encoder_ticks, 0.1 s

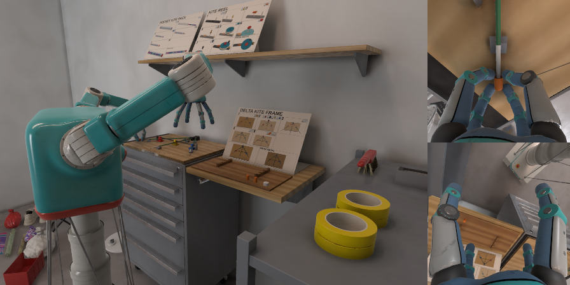R joints 116 55 -77 99 122 -98 -19, 394 -141 270, 0 0 -100, 0 100 0, 126, tips 0 -73 123, 72 0 123, 0 72 123, -72 0 123. L joints 76 101 -99 67 -59 68 -90, 374 701 40, 11 -5 -99, 43 -90 10, 19, tips 0 16 124, 17 0 124, 0 -17 124, -17 0 123. Torso joints 481. Base. Camera 7 -1037 431, 45 86 -24, 89 -46 0
3368,2677,1175,3174,3440,935,1830,126,0,-73,123,72,0,123,0,72,123,-72,0,123,2910,3197,918,2815,1380,2826,1027,19,0,16,124,17,0,124,0,-17,124,-17,0,123,481,0,0,2048

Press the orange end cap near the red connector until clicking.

3368,2677,1175,3174,3440,935,1831,126,0,-73,123,72,0,123,0,72,123,-72,0,123,2910,3197,918,2815,1380,2826,1027,4,0,14,123,15,0,123,0,-15,123,-16,0,122,481,0,0,2048
